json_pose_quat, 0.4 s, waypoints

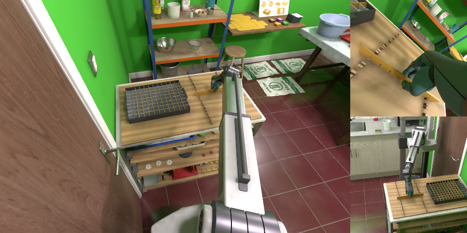R 829 -242 928, 0 0 -100, 100 6 0, 12, tips 15 34 122, 24 61 123, 6 61 123, -8 32 78, -18 32 70. Base. Head -10 50. Camera 30 157 1673, 63 -11 -77, -17 -99 0
{"arm": {"position": [0.829, -0.242, 0.928], "rotation": [0.001, 0.685, 0.728, -0.001], "gripper": 0.012, "thumb": [0.015, 0.034, 0.122], "index": [0.024, 0.061, 0.123], "middle": [0.006, 0.061, 0.123], "ring": [-0.008, 0.032, 0.078], "little": [-0.018, 0.032, 0.070]}, "base": [0.000, 0.000, 0.000], "head": [-0.170, 0.878]}

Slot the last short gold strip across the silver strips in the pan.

{"arm": {"gripper": 0.003, "thumb": [0.015, 0.039, 0.122], "index": [0.024, 0.056, 0.122], "middle": [0.006, 0.056, 0.123], "ring": [-0.008, 0.031, 0.077]}}
